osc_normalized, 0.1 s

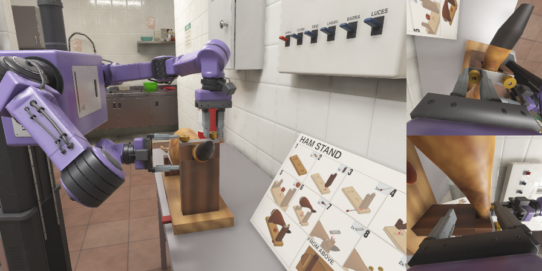R 396 -57 207, 100 2 -1, 0 16 99, 87. L 512 -110 281, -1 0 -100, -97 -22 1, 28. Base. Camera 460 -861 469, 3 97 -25, 100 -3 -1

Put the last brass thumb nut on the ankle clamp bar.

[0.000, 0.000, 0.000, 0.000, 0.000, 0.000, -0.86, 0.004, 0.003, 0.000, 0.004, 0.000, -0.110, 0.60, 0.000, 0.000, 0.000]
